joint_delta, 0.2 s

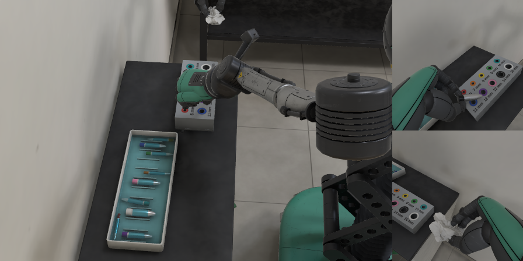R joints 86 75 -95 107 -89 36 -156, 500 -239 118, -7 37 -93, 98 22 1, 9, tips 13 29 125, 24 54 126, 6 50 127, -10 43 56, -22 42 51. L joints 116 43 -133 113 56 -25 83, 485 60 108, -7 -31 -95, -95 30 -3, 2, tips 16 -35 124, 16 -59 125, 6 -45 63, -10 -42 56, -22 -42 51. Torso joints 309. Base. Camera 385 898 960, 9 -65 -75, -99 -13 0

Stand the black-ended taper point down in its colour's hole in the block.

R527499469500504493501491t503518495i498491497m499489494r500500500l500500500 L512448547517505362382498t502484494i502515494m500500500r500500500l500500500
